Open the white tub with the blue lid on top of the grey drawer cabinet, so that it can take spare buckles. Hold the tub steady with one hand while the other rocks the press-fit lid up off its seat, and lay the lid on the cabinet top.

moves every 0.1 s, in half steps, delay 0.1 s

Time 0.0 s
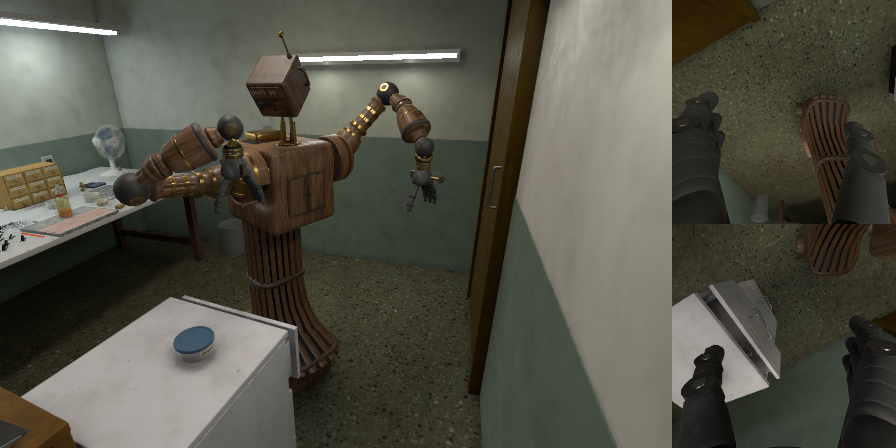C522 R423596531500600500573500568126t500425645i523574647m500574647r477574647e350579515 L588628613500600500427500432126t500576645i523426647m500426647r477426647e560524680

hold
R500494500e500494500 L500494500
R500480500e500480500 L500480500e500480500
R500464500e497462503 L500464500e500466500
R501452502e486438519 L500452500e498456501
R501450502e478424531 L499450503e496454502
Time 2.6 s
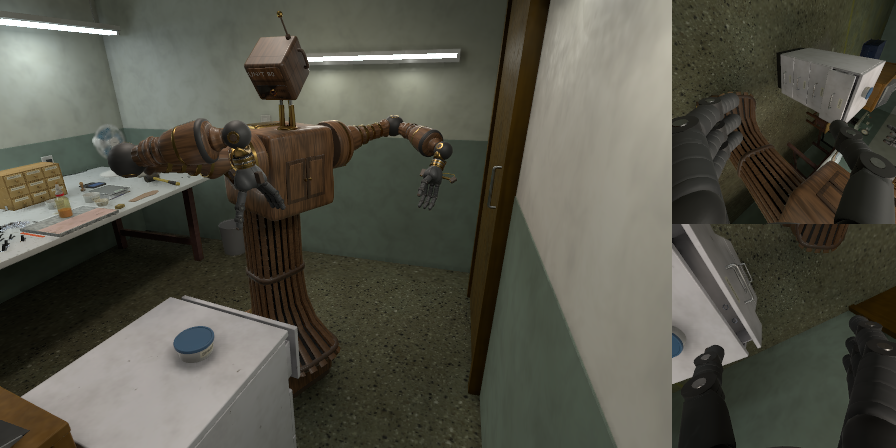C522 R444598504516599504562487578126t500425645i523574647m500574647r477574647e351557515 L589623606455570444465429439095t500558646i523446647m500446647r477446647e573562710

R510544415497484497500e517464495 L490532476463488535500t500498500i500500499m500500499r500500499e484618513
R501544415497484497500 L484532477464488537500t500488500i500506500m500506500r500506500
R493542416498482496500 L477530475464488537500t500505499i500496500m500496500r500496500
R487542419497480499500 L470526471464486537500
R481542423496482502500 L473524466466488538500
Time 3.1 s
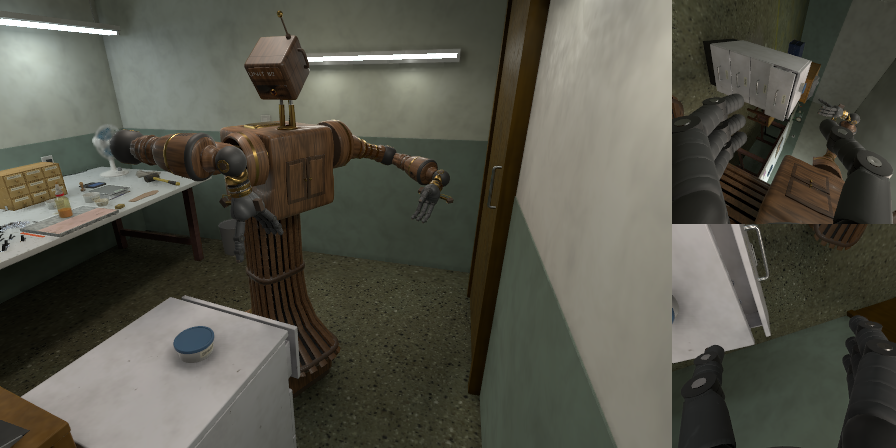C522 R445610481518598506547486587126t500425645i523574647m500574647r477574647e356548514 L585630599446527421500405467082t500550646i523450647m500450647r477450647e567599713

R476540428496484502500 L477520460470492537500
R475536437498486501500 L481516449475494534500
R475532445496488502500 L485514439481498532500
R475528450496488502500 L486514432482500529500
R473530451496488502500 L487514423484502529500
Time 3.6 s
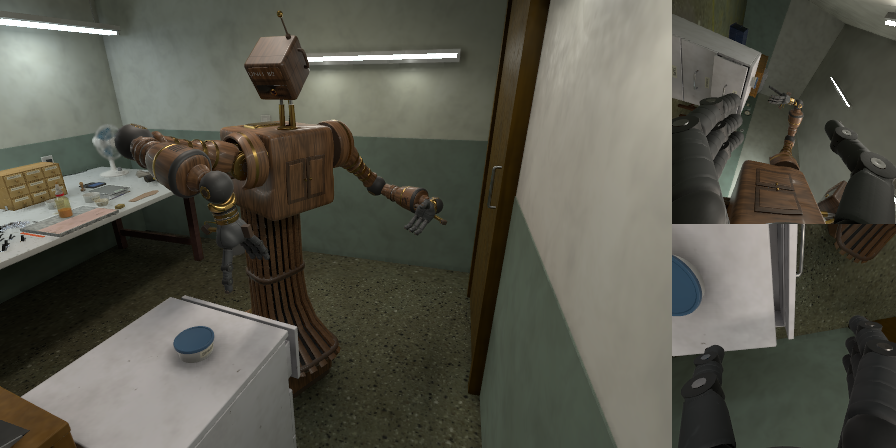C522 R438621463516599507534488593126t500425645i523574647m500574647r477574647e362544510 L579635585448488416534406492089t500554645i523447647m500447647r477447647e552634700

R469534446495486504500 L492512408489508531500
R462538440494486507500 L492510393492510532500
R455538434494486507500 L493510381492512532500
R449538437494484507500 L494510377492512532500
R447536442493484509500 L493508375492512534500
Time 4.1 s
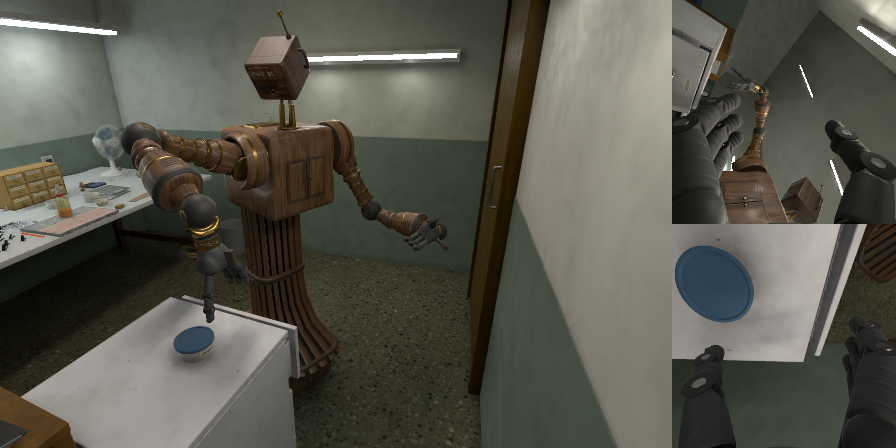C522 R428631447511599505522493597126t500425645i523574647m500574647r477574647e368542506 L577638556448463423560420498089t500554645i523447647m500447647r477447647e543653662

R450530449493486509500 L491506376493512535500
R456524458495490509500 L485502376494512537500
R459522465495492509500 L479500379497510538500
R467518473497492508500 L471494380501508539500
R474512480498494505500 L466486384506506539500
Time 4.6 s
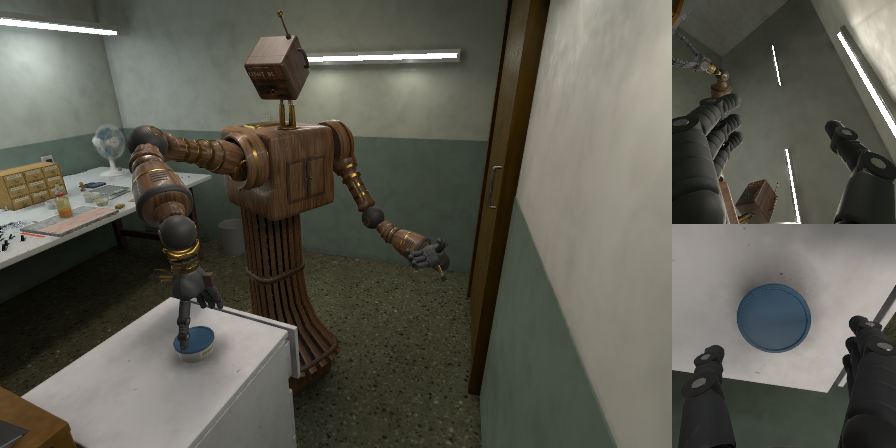C522 R415639435503600501511499599126t500425645i523574647m500574647r477574647e374544502 L573638522457441432584446494089t500554645i523447647m500447647r477447647e541647623

R484506487497496503500 L466482395507506538500
R491504493499498503500 L468482409508506536500
R495502498 L473484427508504529500
L479488444507502521500
L484492463505502513500
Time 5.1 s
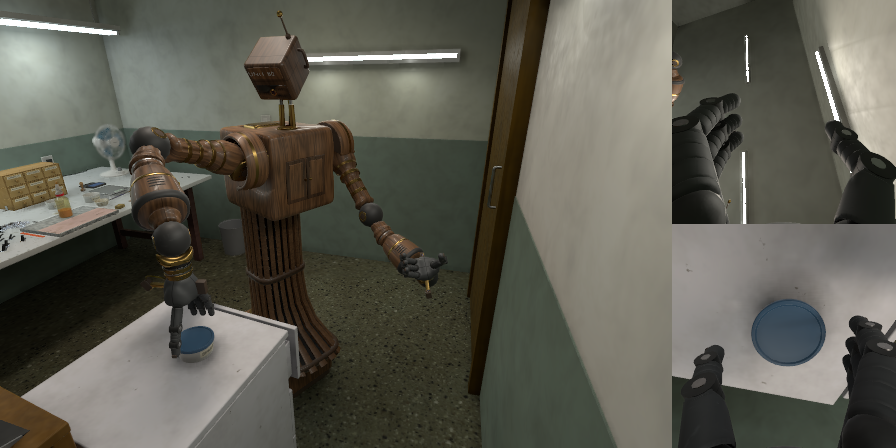C522 R411641432500600500508500600126t500425645i523574647m500574647r477574647e377544501 L564633497474433430596476486089t500554645i523447647m500447647r477447647e536636602

L491494480504502509500
L497496493
hold
hold
R500518506t500505500i500495500m500495500r500495500
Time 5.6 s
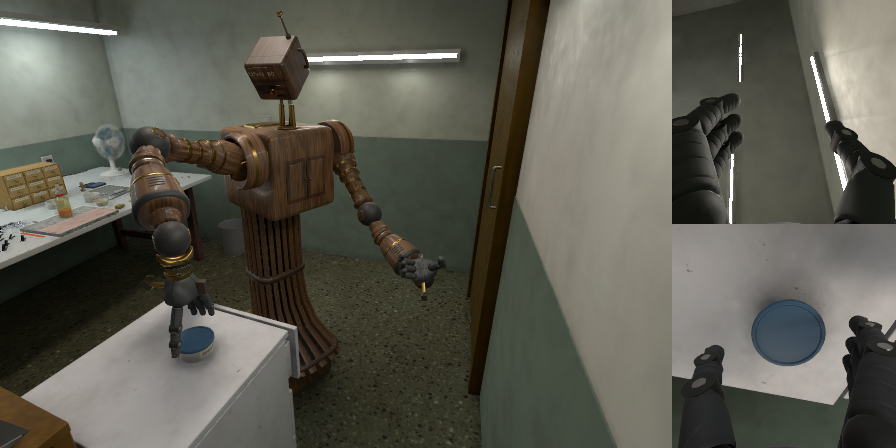C522 R411641432500600500508500600126t500425645i523574647m500574647r477574647e377544501 L563632492477434429597482485089t500554645i523447647m500447647r477447647e534634599

R501536513t500512500i500488500m500488500r500488500
R499536509
R500526504t500510499i500489499m500489499r500489499
R500514500t500507499i500489499m500489499r500489499
Rt500506500i500489500m500489500r500489500
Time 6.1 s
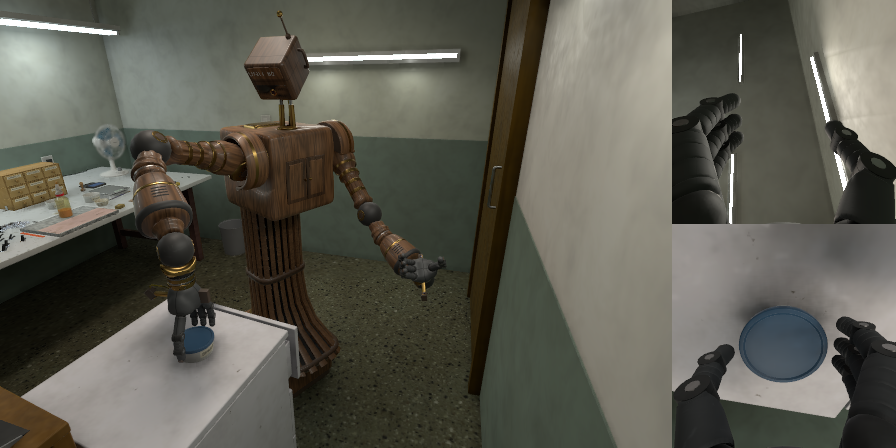C522 R411648433500600500508500600105t500437645i523560647m500560647r477560647e377546500 L563632492477434429597482485089t500554645i523447647m500447647r477447647e534634599

Rt500506500i500488500m500488500r500488500
Rt500507500i500487500m500487500r500487500
Rt500508500i500488500m500488500r500488500
Rt500496500i500488500m500501500r500488500
Rt500498500i500498500m500499500r500499500
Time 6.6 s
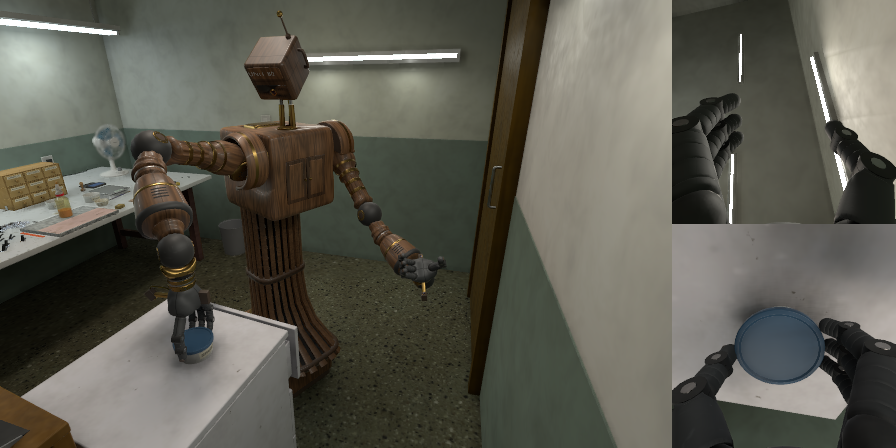C522 R411648433500600500508500600090t500441645i523543647m500548646r477544647e378547499 L563632492477434429597482485089t500554645i523447647m500447647r477447647e534634599

Rt500512501i500498500m500496500r500498500
Rt500524501i500497500m500491500r500496500
Rt500530500i500492500m500488500r500491500
Ri500489499m500486500r500489499
Rt500528499i500485498m500482499r500484498
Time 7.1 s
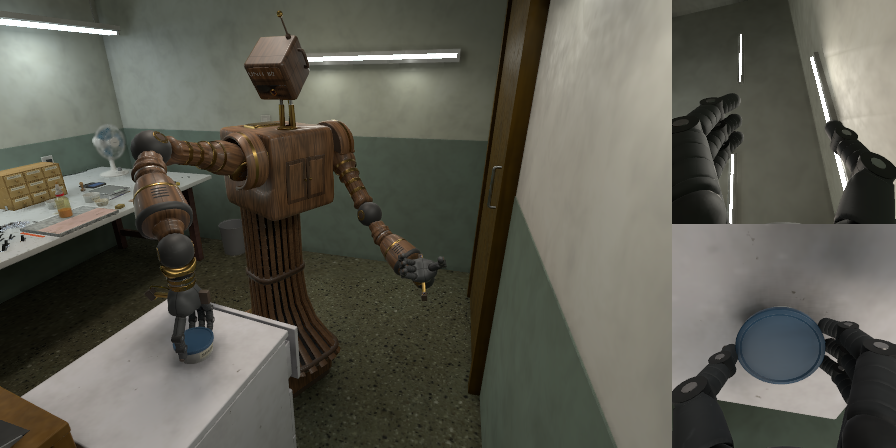C522 R411648433500600500508500600088t500443645i523543647m500549647r477545647e378547499 L563632492477434429597482485089t500554645i523447647m500447647r477447647e534634599

Rm500481499
R501494502
R501482502
R500464504
R504440514497502499500
R507426521494504496500
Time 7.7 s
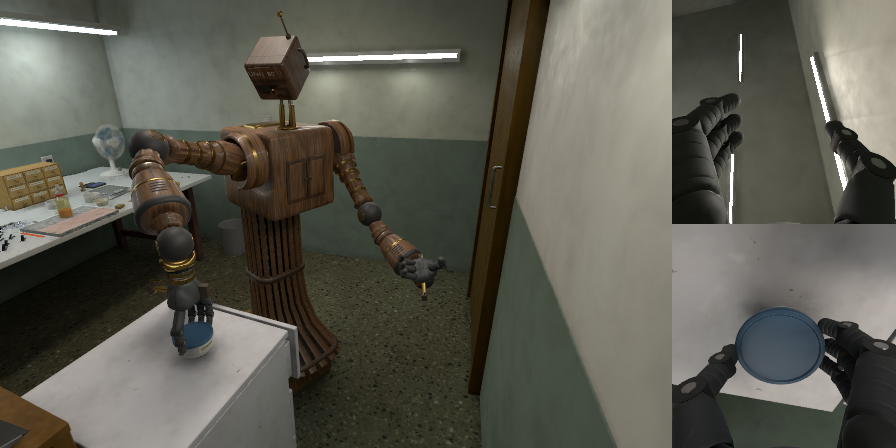C522 R412643434500600500508500600088t500443645i523543647m500548647r477544647e375546501 L563632492477434429597482485089t500554645i523447647m500447647r477447647e534634599

R511430526493506494500
R514440527494506492500
R519458520497506484500
R527484508502506473500
R532508499506504467500
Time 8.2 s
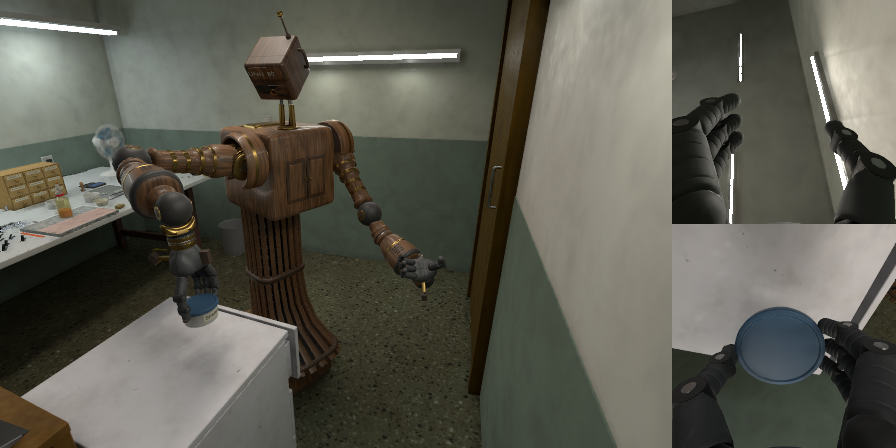C522 R416627440511599495514504599088t500443645i523543647m500548647r477544647e357558509 L563632493477434429597482485089t500554645i523447647m500447647r477447647e534634599

R534526492507502465500e490584502
R543532495507502465500e498582501
R562530504505504465500 L500500500
R576520509502504473500
R583508513500504485500
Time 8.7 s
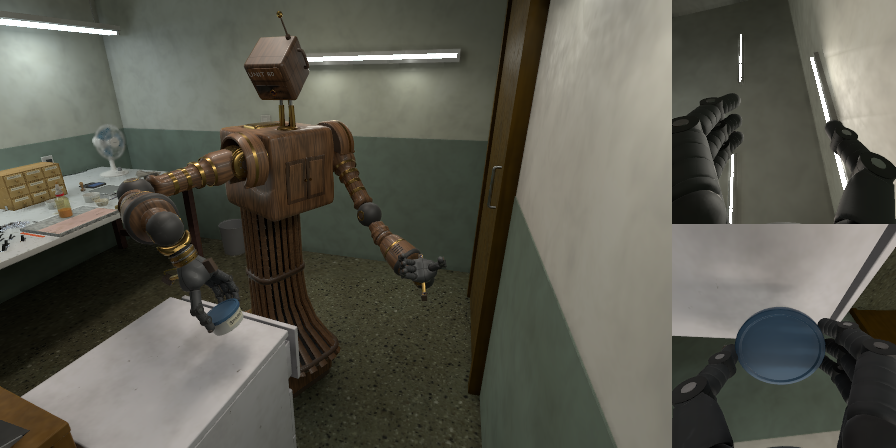C522 R430634440542591499517494598088t500443645i523543647m500548647r477544647e355581510 L563632492477434429597482485089t500554645i523447647m500447647r477447647e534635599

R585500512499506492500
R584498499497506497500
R582496489496506500500
R589496484
R598500480498502501500
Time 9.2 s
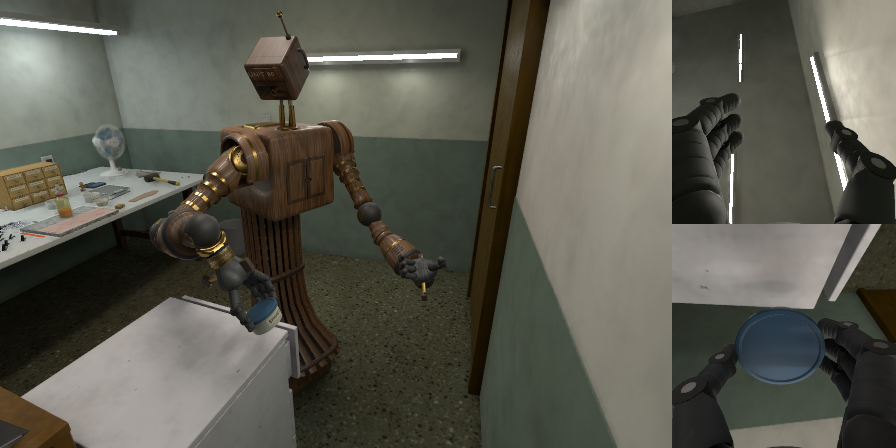C522 R454633439547588495521495598088t500443645i523543647m500548647r477544647e374611506 L563632492477434429597482485089t500554645i523447647m500447647r477447647e534635599

R604502480
R606502484503500501500
R606500488506498500500
R605498492506496500500
R607498501506494500500
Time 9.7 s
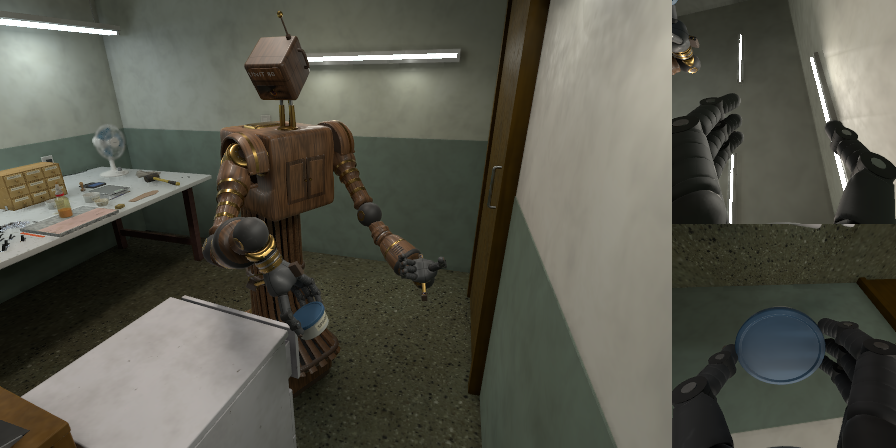C522 R483634435547588498520491598088t500443645i523543647m500548647r477544647e412622501 L563632492477434429597482485089t500554645i523447647m500447647r477447647e534635599

R605494508509494501500
R603490517509494501500
R602484526510494502500
R597480535512494503500
R594474543512494503500
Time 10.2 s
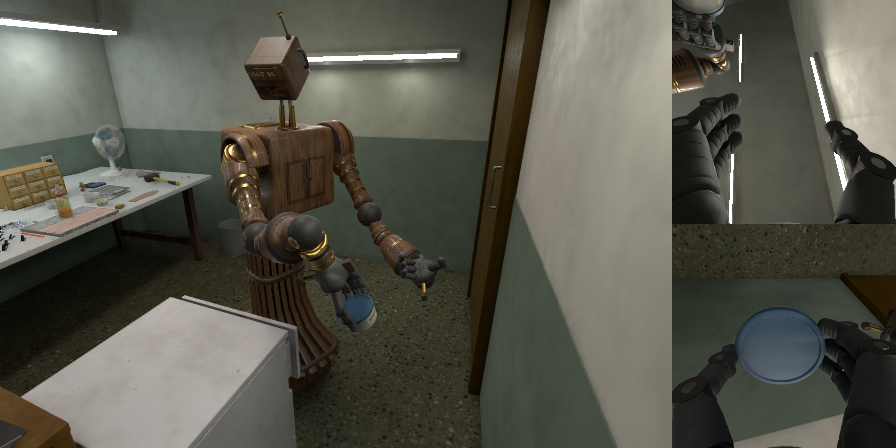C522 R512631439545588510514482597088t500443645i523543647m500548647r477544647e442614501 L563632492477434429597482485089t500554645i523447647m500447647r477447647e534634599

R588472550512494503500
R584470556513494505500
R580468560512494508500
R577466565510492509500
R573464571508492510500
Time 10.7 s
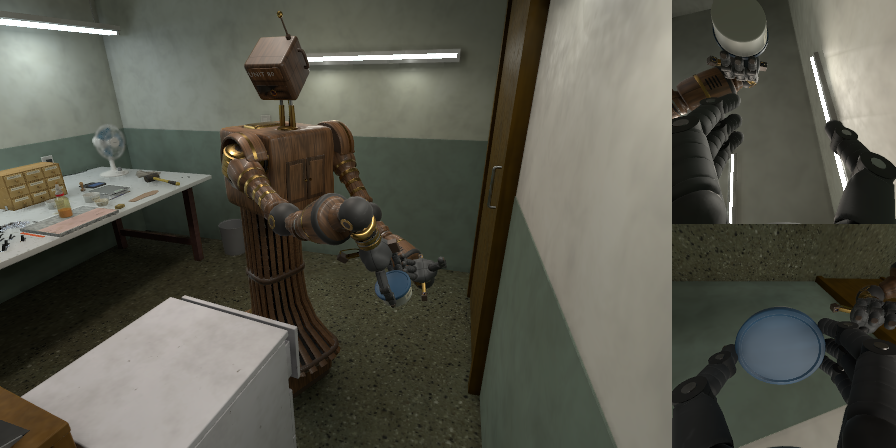C522 R535624454539589523510471595088t500443645i523543647m500548647r477544647e462601505 L563632492477434429597482485089t500554645i523447647m500447647r477447647e534634599

R569464575507494512500
R563462578507494512500
R558462582507494512500
R552476582505496513500
R548496577505496511500
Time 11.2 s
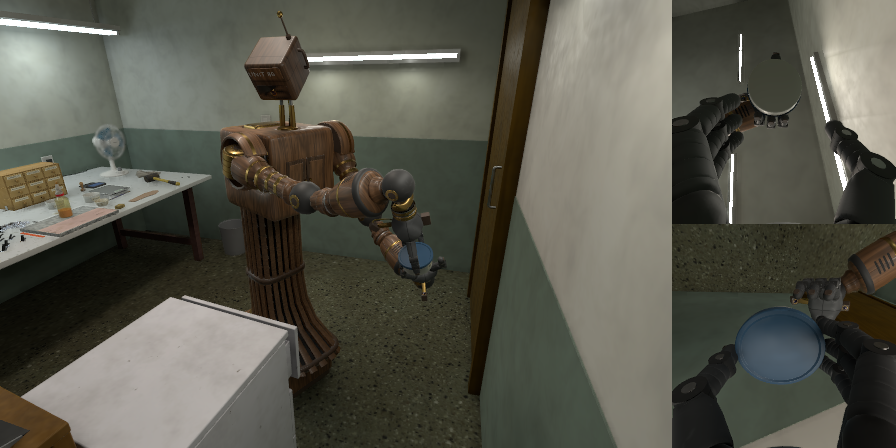C522 R553614476527591532508465593088t500443645i523543647m500548647r477544647e478587514 L563632492477434429597482485089t500554645i523447647m500447647r477447647e534634599

R539520562503498507500
R525540539502502504500
R513544521
R507528510
R500514506502500499500
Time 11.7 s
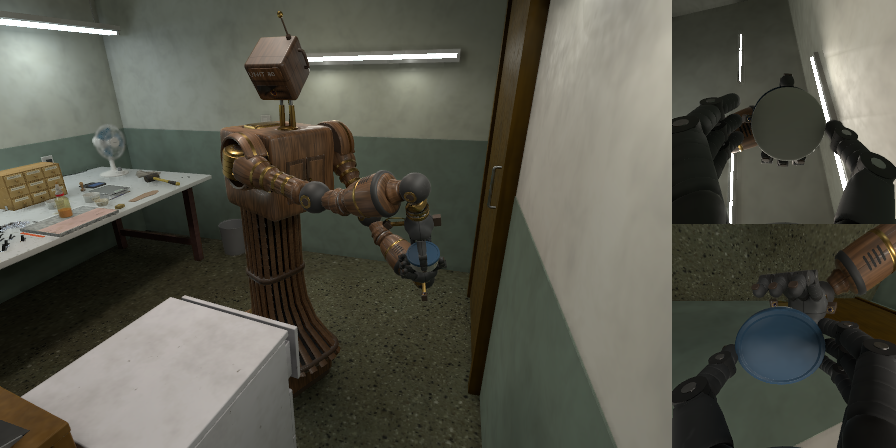C522 R561622488522591534509463593088t500443645i523543647m500548647r477544647e484590521 L563632492477434429597482485089t500554645i523447647m500447647r477447647e534634599

R499504503
hold
hold
Lt500498500
R500500500498498501500 Lt500488500i500509500m500509500r500509500
R500500500497496499500 L499498498t500486500i500511500m500511500r500511500
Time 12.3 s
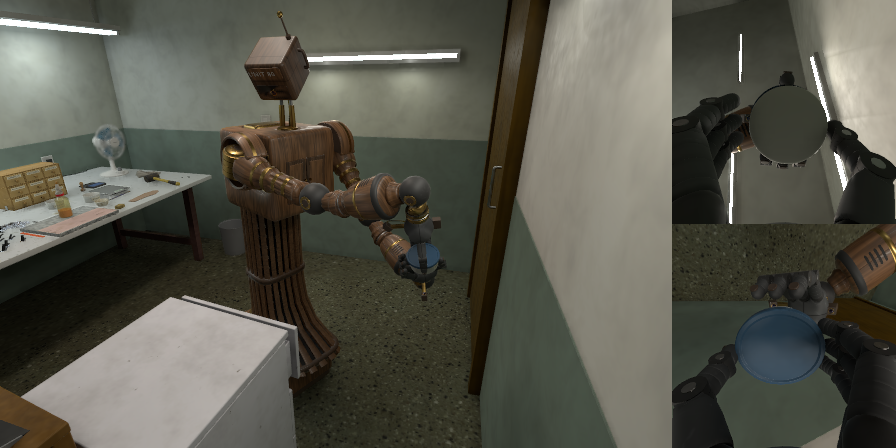C522 R561623489522591534509463592088t500443645i523543647m500548647r477544647e484591522 L563632492477434429597482485088t500553645i523447647m500447647r477447647e534634599

Rt500526499i500487499m500483499r500486499 Lt500501500i500511500m500511500r500511500
R501498502 Li500512500m500512500r500512500
R501498502 Li500512500m500499500r500512500
Li500512500r500512500
Li500512500r500499500
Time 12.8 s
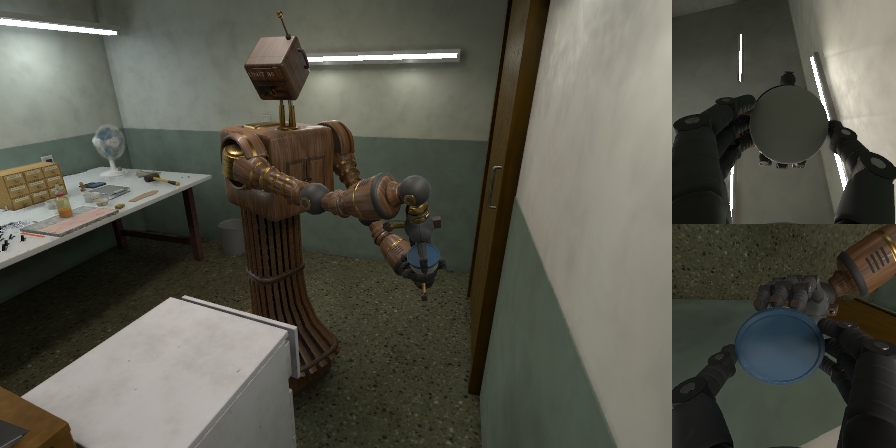C522 R561623489522591534508464593088t500442645i523542647m500548647r477544647e484591522 L563632492477434429597482485079t500554645i523464647m500458647r477463647e534634599

Lt500491500i500500499m500503499r500501499
R498498501496500502500 Lt500483500i500502499m500509500r500505499
R498498501494500502500 Lt500475498i500506498m500513499r500510498
R498496501500500500500 Lt500476498i500511498m500511499r500513498
R497494499506500498500 Lt500477498i500513498m500512499r500514498
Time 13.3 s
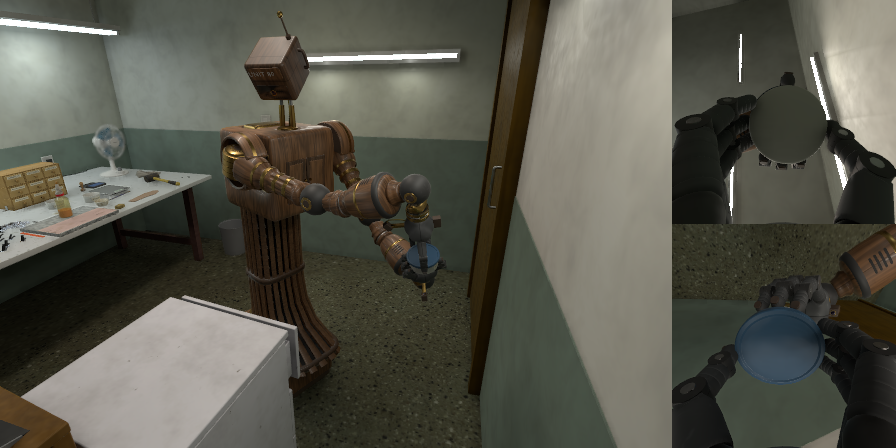C522 R561623489522592532508466594088t500443645i523542647m500548647r477544647e484592522 L563632492477434429597482485074t500550645i523464647m500458647r477462647e534634599

R498492496510498498500 L498500501
R498492496513498499500 Li500513498
R497488497510498498500
R497486497507498497500
hold
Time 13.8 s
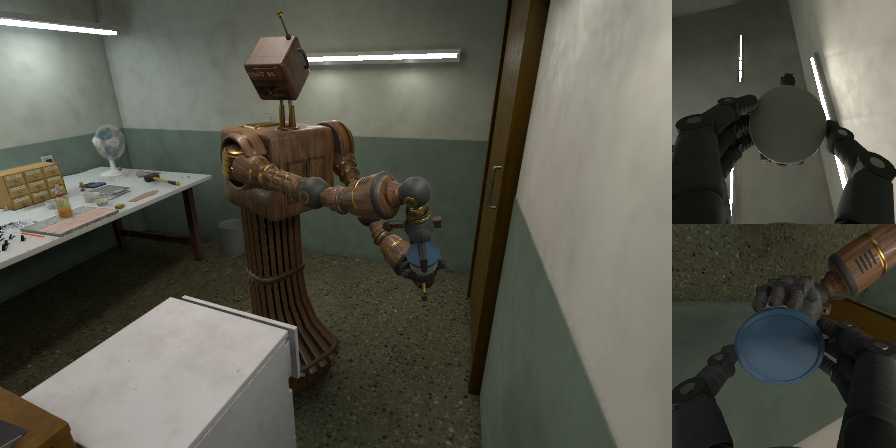C522 R561621488523589540506458591088t500442644i523542647m500548647r477543647e483586520 L563632492477434429597482485073t500550645i523465647m500459647r477463647e534634599

R498498501503500501500
hold
hold
hold
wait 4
R498488494497500499500
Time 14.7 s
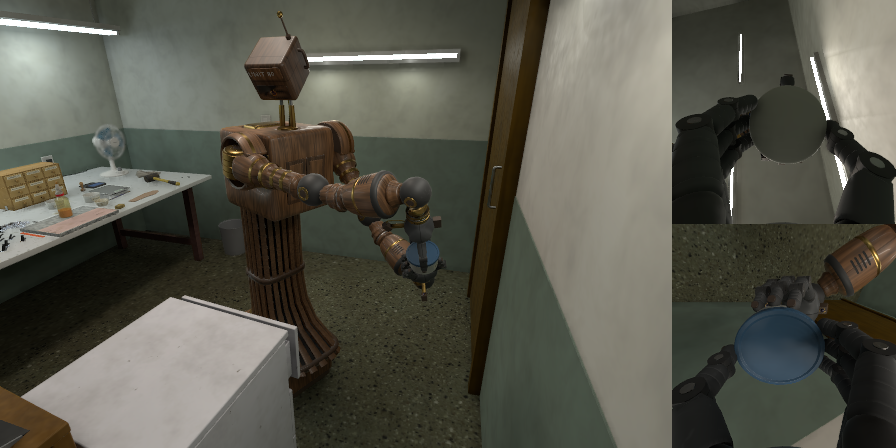C522 R560620488522588542506456590088t500442644i523542647m500548647r477543647e483583519 L563632492477434429597482485073t500550645i523465647m500459647r477463647e534634599

R494474485494500500500 L498498501
R482462468490502502500
R467458453488502503500
R448478437490500502500
R434502430494500502500
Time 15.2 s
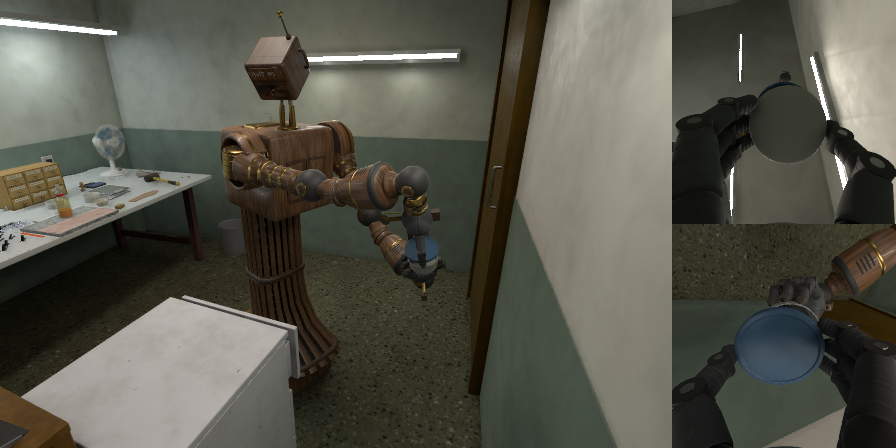C522 R557613481522591535507462592088t500442644i523542647m500548647r477543647e482578517 L563632492477434429597482485073t500550645i523465647m500459647r477463647e534634599

R428518426497500503500
R427518429497500503500
R426518432494500502500 L501498502
R424518434494500502500
R421518436495498504500
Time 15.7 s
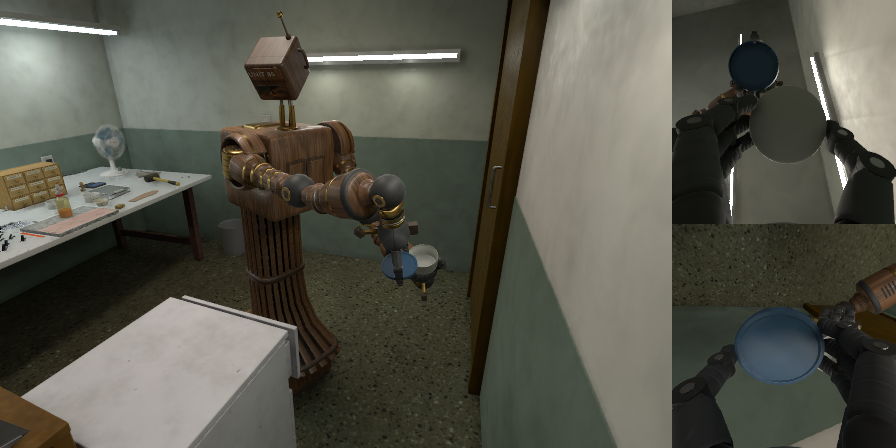C522 R537617461520593531508467594088t500442644i523542647m500548647r477543647e472581508 L563632492477434429597482485073t500550645i523465647m500459647r477463647e534634599

R419516437
R420516440497500503500
R419516441494500502500
R416518444494500502500
R415518447495500504500
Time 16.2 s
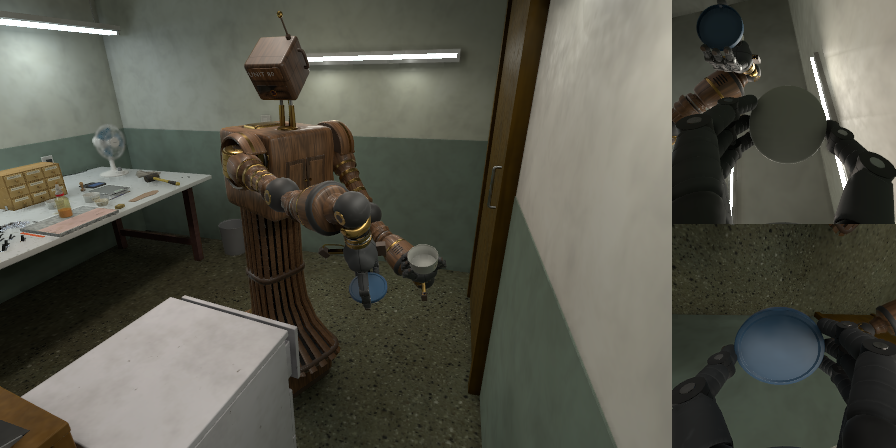C522 R515622444517595528508471595088t500442644i523542647m500548647r477543647e461581500 L563632492477434429597482485073t500550645i523465647m500459647r477463647e534634599

R412518450495500504500
R411518453494498502500
R410518456493498503500
R408516456493500503500
R408518461495500504500
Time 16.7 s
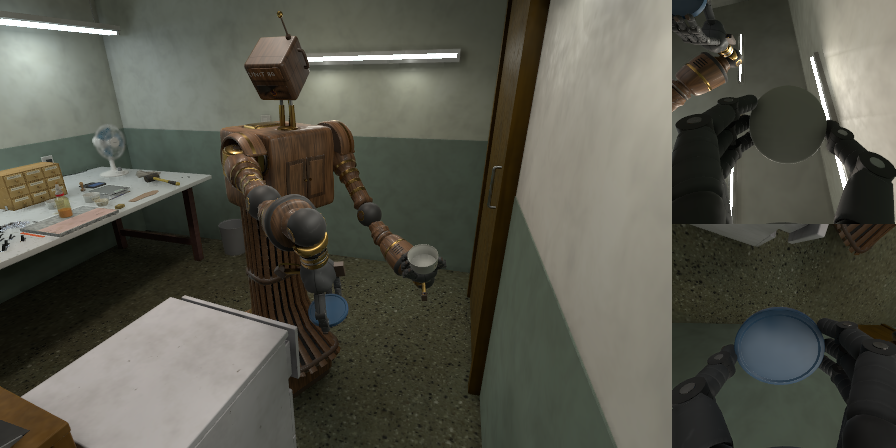C522 R490627430514596523508476597088t500442644i523542647m500548647r477543647e448585494 L563632492477434429597482485073t500550645i523465647m500459647r477463647e534634599

R406516464495500504500
R404518469495500504500
R404516469493500503500
R403516471493498503500
R402518474495498504500
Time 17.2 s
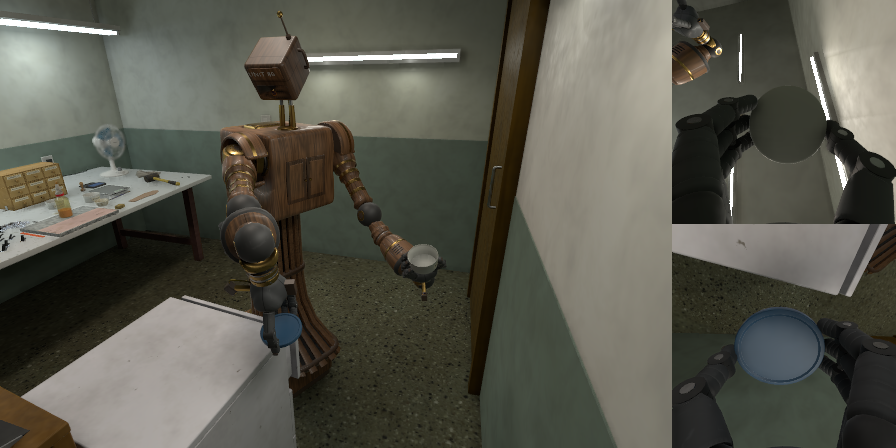C522 R464632419511598518509481598088t500442644i523542647m500548647r477543647e434590490 L563632492477434429597482485073t500550645i523465647m500459647r477463647e534635599

R401518477495500504500
R401518481493500505500
R401518481493500503500
R402516483493500503500
R399516486493500505500
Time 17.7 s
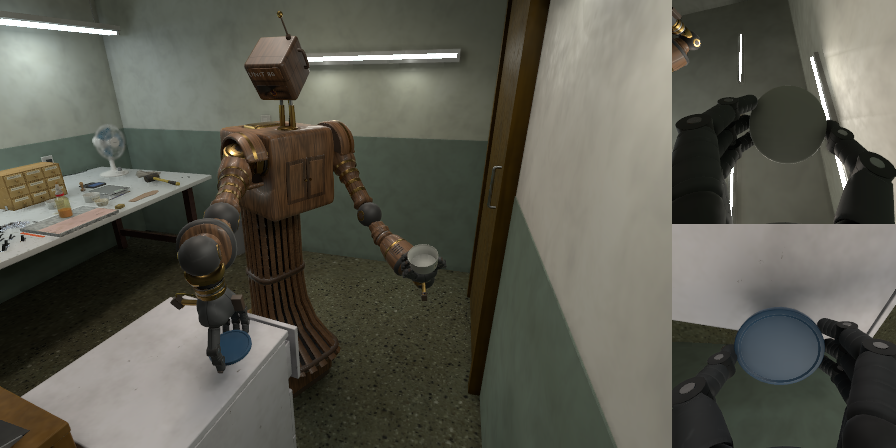C522 R437638413508599512508487599088t500442644i523542647m500548647r477543647e419594489 L563632492477434429597482485073t500550645i523465647m500459647r477463647e534635599

R399518488493500505500
R399518488493498505500
R400518490493498505500
R403518491493500503500
R408516493491500504500
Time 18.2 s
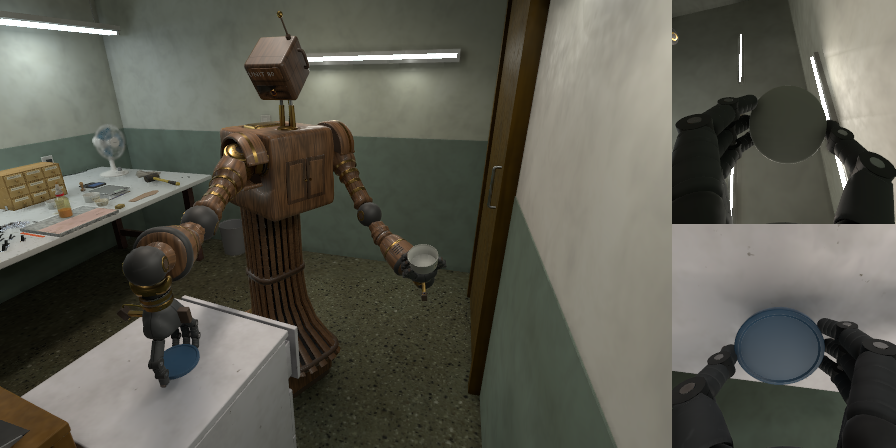C522 R409643409503600506508493599088t500442644i523542647m500548647r477543647e404597490 L563632492477434429597482485073t500550645i523465647m500459647r477463647e534634599

R417514494493500505500
R429516495495500504500
R446524497
R464534498496500502500
R482536499
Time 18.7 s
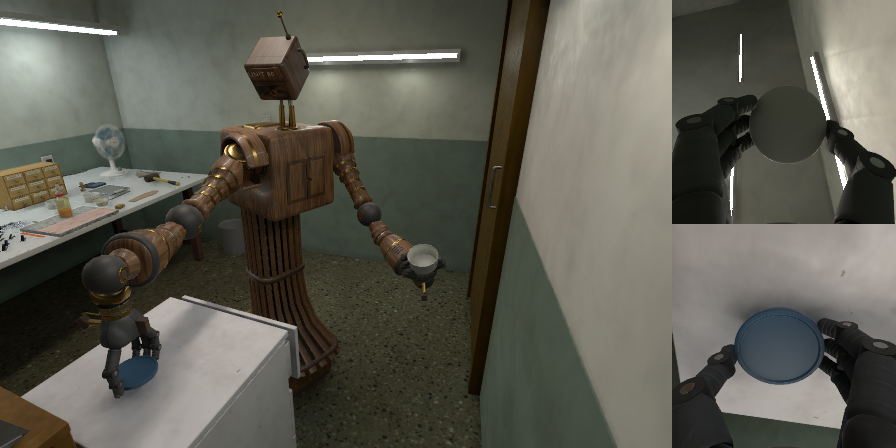C522 R387648407501600501508499600088t500442644i523542647m500548647r477543647e394596492 L563632492477434429597482485073t500550645i523465647m500459647r477463647e534634599

R491532499
R500520500
R502510499
R501506502
hold
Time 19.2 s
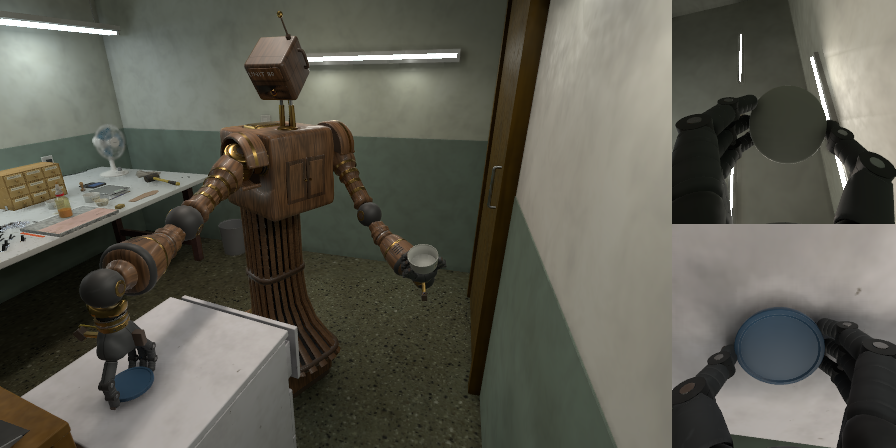C522 R385655407500600500508500600088t500442644i523542647m500548647r477543647e394597492 L563632492477434429597482485073t500550645i523465647m500459647r477463647e534634599

hold
R499500498
hold
hold
hold
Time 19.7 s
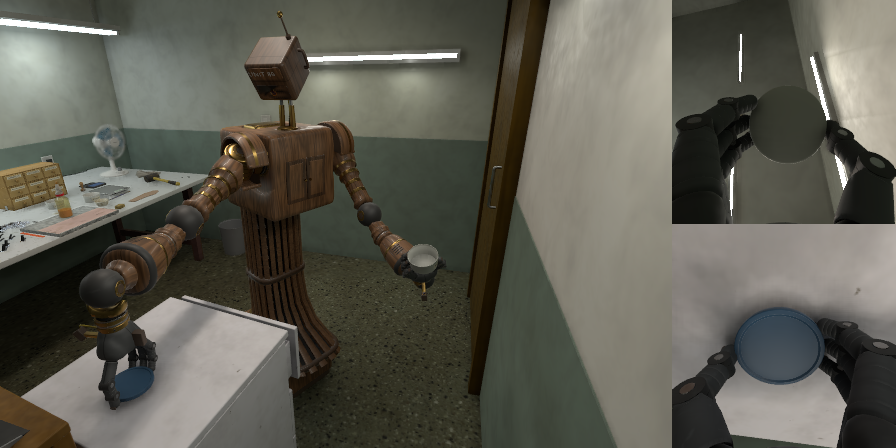C522 R385655407500600500508500600088t500442644i523542647m500548647r477543647e394597492 L563632492477434429597482485073t500550645i523465647m500459647r477463647e534635599

R500504500498502501500t500524500i500490499m500487499r500489499
R500506500500504500500t500510501i500496500m500495500r500495500
R500508500500504500500t500499500i500501500m500501500r500501500
R502506499t500498500i500502500m500502500r500502500
Rt500497500i500503500m500503500r500503500
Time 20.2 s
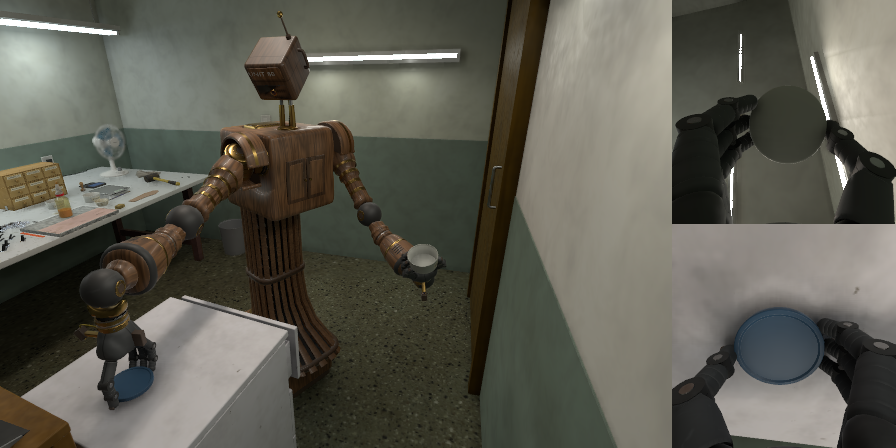C522 R385655407500600500510500599091t500440644i523543646m500549646r477544646e394597492 L563632492477434429597482485073t500550645i523465647m500459647r477463647e534634599

Rt500497500i500505500m500504500r500505500
Rt500493500i500517500m500511500r500516500
Ri500520500m500515500r500519500
Rt500499500i500522499m500515499r500520499
R499504498t500503501i500516498m500504500r500514498
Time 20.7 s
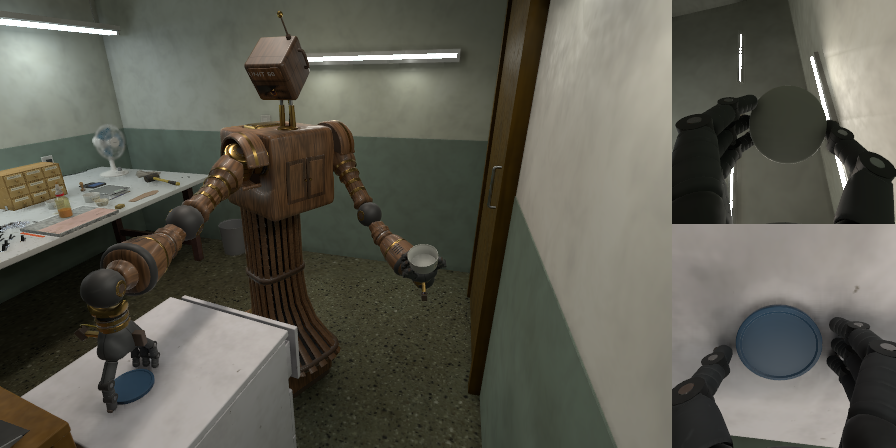C522 R385655407500600500510500599110t500433644i523558647m500561647r477559647e394597492 L563632492477434429597482485073t500550645i523465647m500459647r477463647e534634599

R499490498i500510498m500498500r500509499
R506472500i500500499r500501500
R527454502502500499500i500493501m500497500r500494501
R552448504503500497500r500492501
R578458506505500496500i500494501
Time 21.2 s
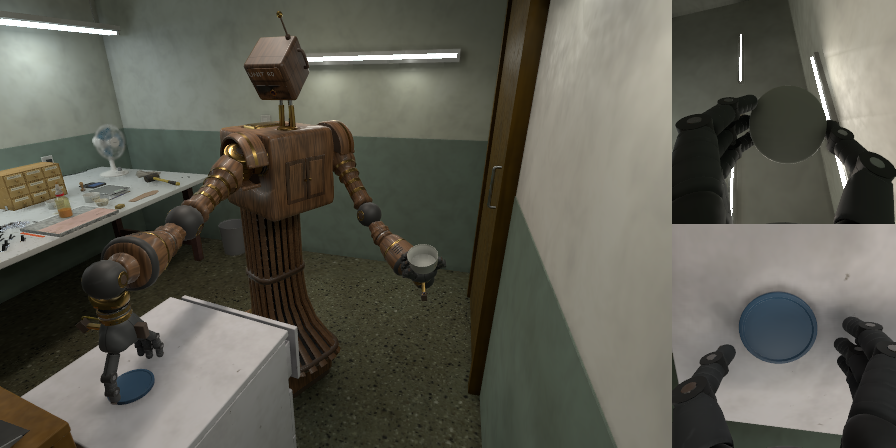C522 R389648407500600501510499599106t500437645i523565646m500561647r477565646e394597492 L562632492477434429597482485073t500550645i523465647m500459647r477463647e534635599

R595474510507500497500
R602480509509500496500r500498500
R602482511508500494500t500501500
R602480511507500495500
R601478514507500495500
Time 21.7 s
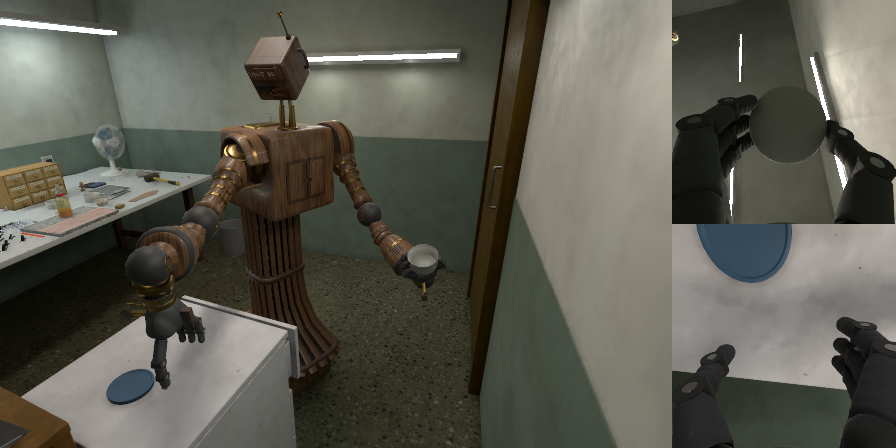C522 R416642410504600507510492599105t500437645i523561646m500561646r477561646e406597490 L563632492477434429597482485073t500550645i523465647m500459647r477463647e534635599

R602480516507500495500
R600480516507500495500
R598480517507500495500
R600480521507500497500
R599480523507500497500
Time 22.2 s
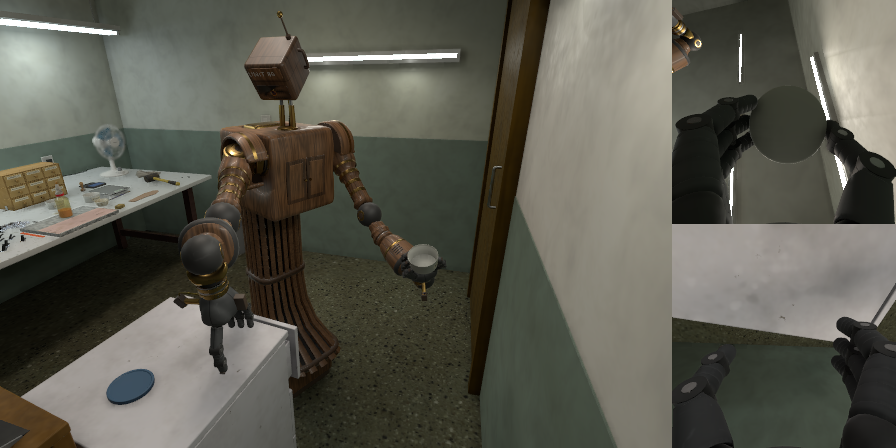C522 R444636414508599514510485598105t500438645i523561646m500561646r477561646e421594489 L563632492477434429597482485073t500550645i523465647m500459647r477463647e534635599

R600480525507500495500
R599480528505500496500
R598480530505500496500
R596480531507500497500
R595480536507500497500
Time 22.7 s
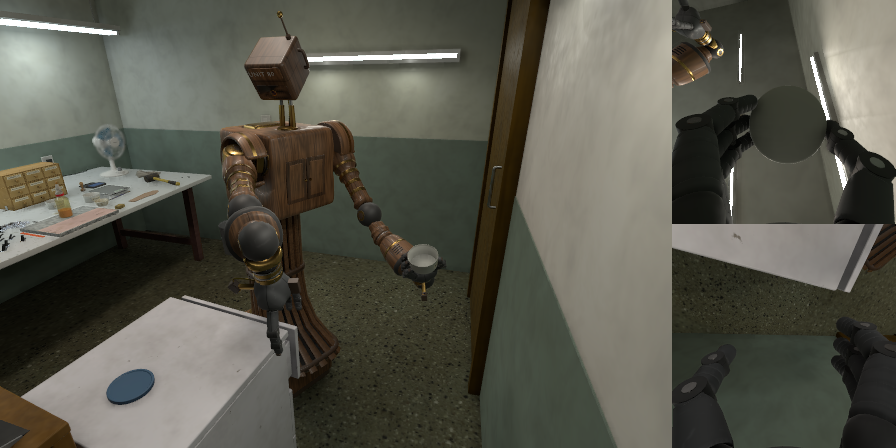C522 R471631422512597520509479597105t500438645i523561646m500561646r477561646e437589491 L563632492477434429597482485073t500550645i523465647m500459647r477463647e534635599

R595480540505500496500
R591482542505502496500
R590480544505502496500
R589480547505500496500
R588480550506500498500
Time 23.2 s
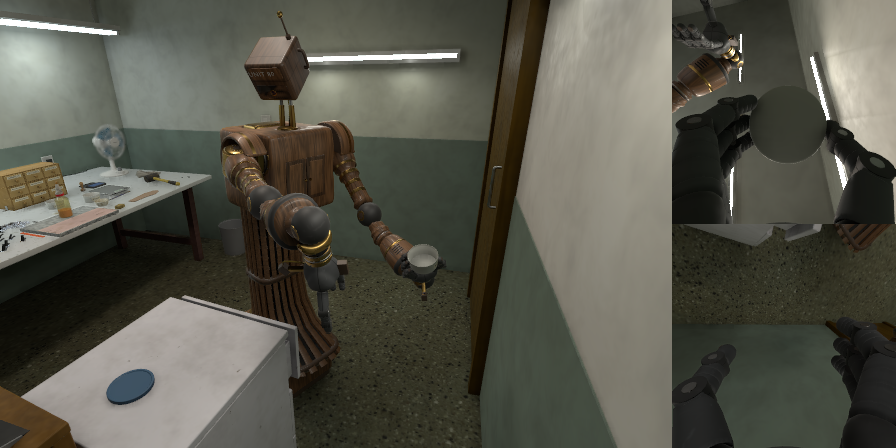C522 R497626433515596524509474596105t500438645i523561646m500561646r477561646e451584495 L563632492477434429597482485073t500550645i523465647m500459647r477463647e534635599

R587480552506500498500
R587480557505500496500
R585482557505500496500
R581480559505500496500
R580478562503500497500
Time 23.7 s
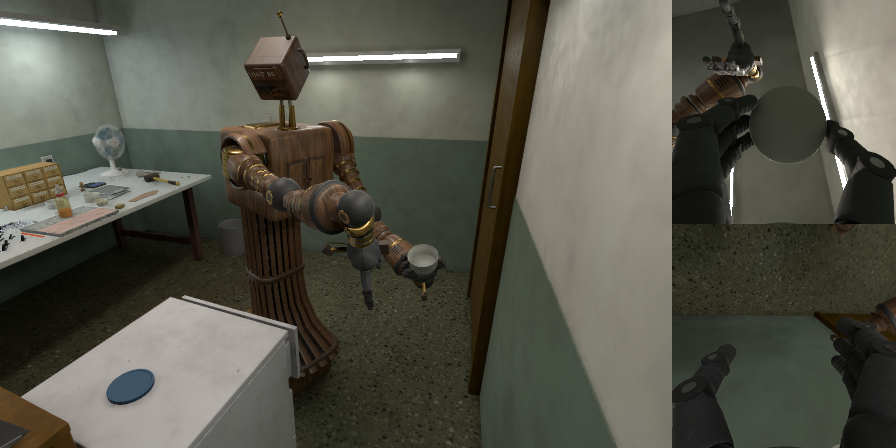C522 R522621448517594529509469595105t500438645i523561646m500561646r477561646e463581501 L563632492477434429597482485073t500550645i523465647m500459647r477463647e534635599

R578480567503500497500
R578480567505500496500
R576482568
R574480568503500497500
R573480571505500496500
